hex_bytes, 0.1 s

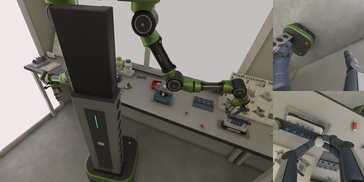R 652 690 645, 0 100 0, -100 0 -4, 16, tips 0 -17 145, 12 16 147, -12 16 147. L -684 898 1030, 23 97 -8, -30 15 94, 126, tips 0 75 145, 12 -74 147, -12 -74 147. Base. Camera 1663, 2 63 78, 100 -4 0

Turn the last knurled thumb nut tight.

7F28047FC7FC801574D9B8007EE803800811803800810802800800800800800800000800800800800800800800800800800800800
